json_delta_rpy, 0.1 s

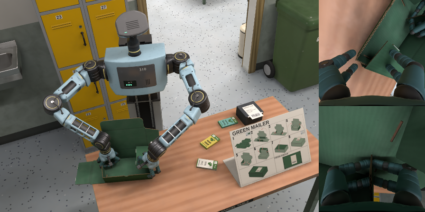R 353 -199 811, -11 0 -99, 34 -94 -4, 0, tips 19 -7 108, 19 6 108, -19 7 102, -19 -5 101. L 460 12 886, -26 -31 -91, -74 -55 39, 70, tips 18 45 129, 19 -41 126, -19 -41 126, -19 41 125. Base. Camera 1525 137 2223, -76 -2 -65, 4 100 -8

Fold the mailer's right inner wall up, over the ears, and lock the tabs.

{"left": {"grip": 0.60}}
